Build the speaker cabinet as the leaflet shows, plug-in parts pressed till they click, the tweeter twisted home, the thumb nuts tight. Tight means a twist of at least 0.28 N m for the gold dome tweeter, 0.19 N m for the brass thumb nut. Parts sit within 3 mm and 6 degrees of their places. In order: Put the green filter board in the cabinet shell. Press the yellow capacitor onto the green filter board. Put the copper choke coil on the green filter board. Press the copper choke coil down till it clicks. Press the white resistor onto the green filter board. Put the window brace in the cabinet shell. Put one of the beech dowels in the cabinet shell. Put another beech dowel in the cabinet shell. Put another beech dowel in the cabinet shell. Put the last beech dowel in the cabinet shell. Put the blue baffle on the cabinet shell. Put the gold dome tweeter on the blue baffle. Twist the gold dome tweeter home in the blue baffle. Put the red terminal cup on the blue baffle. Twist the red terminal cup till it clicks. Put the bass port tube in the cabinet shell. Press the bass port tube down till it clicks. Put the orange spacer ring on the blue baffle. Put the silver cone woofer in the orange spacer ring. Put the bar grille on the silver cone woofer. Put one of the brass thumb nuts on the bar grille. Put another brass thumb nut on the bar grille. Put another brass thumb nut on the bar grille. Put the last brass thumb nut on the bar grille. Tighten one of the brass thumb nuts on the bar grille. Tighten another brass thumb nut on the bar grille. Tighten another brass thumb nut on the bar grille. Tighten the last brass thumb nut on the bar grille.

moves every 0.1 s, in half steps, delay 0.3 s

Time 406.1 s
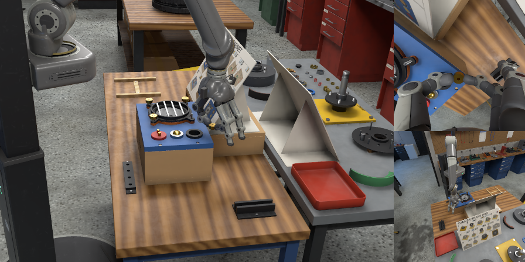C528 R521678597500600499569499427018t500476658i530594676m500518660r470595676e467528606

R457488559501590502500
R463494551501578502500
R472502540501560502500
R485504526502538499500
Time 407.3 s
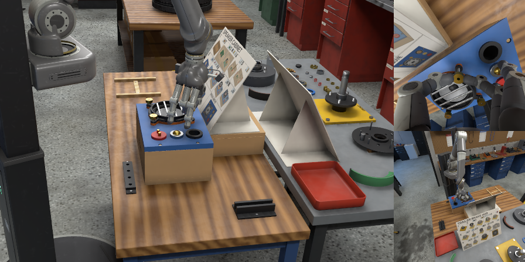C528 R505675619498600502459501409018t500476658i530594677m500518660r470595676e455522630

R502508501502502501500
R502514501
R502518499502500499500
R500516500
R500514500
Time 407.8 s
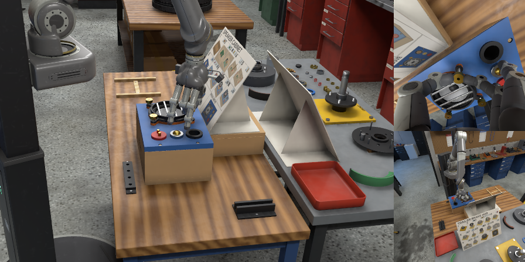C528 R505676619498600503458501409018t500476658i530594677m500518660r470595676e456522630

R500510500
R500506500
R500504500
hold
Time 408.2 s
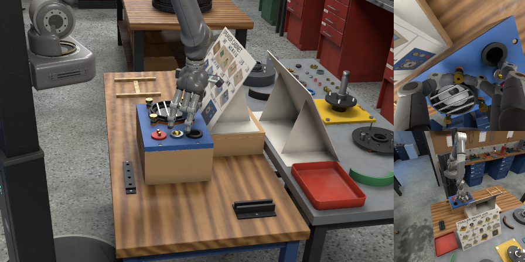C528 R505679619498600503459502409018t500476658i530594676m500518659r470595676e459524629

hold
hold
hold
hold
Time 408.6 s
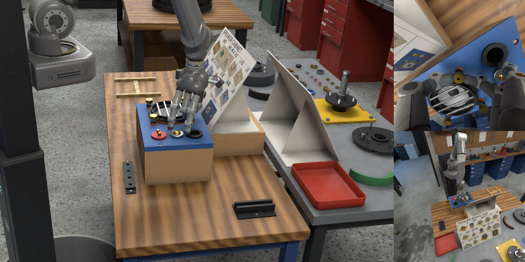C528 R506680619498600502459502409018t500476658i530595676m500518659r470595676e459525630

Rt500504498m500494498
Rt500499500m500499500
R498500501t500498500m500501500
R498498501t500497500m500502499
R500482500t500496500m500503499
R500466500i500502499m500505500r500502499
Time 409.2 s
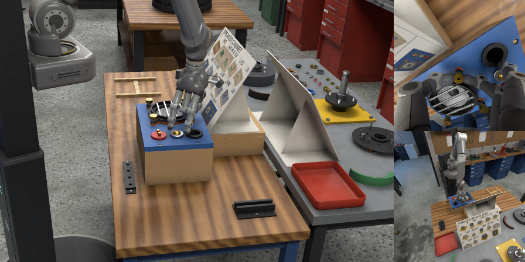C528 R506680619498600502459501409020t500476658i530595676m500519660r470595676e459525630

R500462500t500498500i500513493r500512494
R498470501i500517491r500520489
R500482500i500517490m500502500
R500492500i500516489r500515490
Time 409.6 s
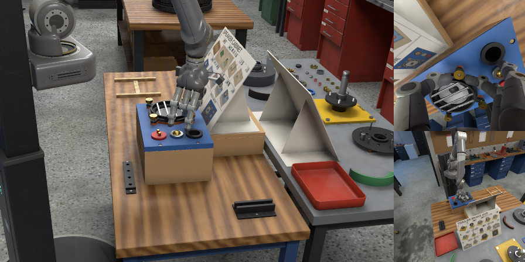C528 R506677619498600503459502409025t500473658i530594676m500521659r470595676e457522630

Ri500514490r500512491
R502498499t500501500i500511492
Rr500505495
R500500500i500502498r500502498
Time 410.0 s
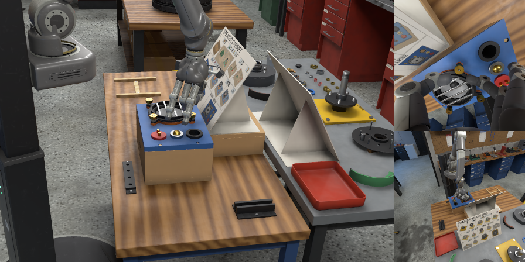C528 R505671619498600503459502409030t500472658i530613666m500525660r470615665e453520629

hold
Ri500503497
hold
hold
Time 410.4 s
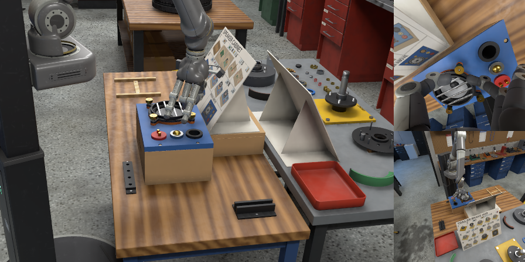C528 R506671619498600503459502409030t500472658i530623659m500525660r470623658e453520629

Rt500497503i500502498m500503503r500499501
Rt500484514i500494504m500516513r500491507
Rt500464521i500485511m500540520r500479515
Rt500449517i500478514m500550516r500471518
Rt500450506i500483510m500544506r500474514
Rt500467499r500484508
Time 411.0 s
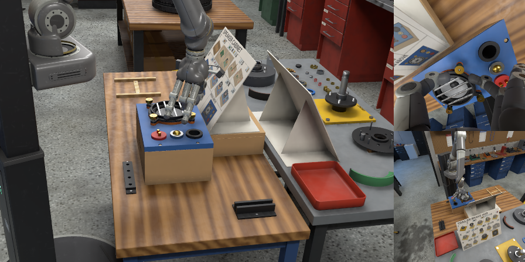C528 R505671619498600503459502409046t500465666i530617664m500534668r470620661e453520629

Rt500482496i500500499m500515497
Ri500504497
Rm500505499
R498492501500494500500t500506499i500492498m500492500r500491500
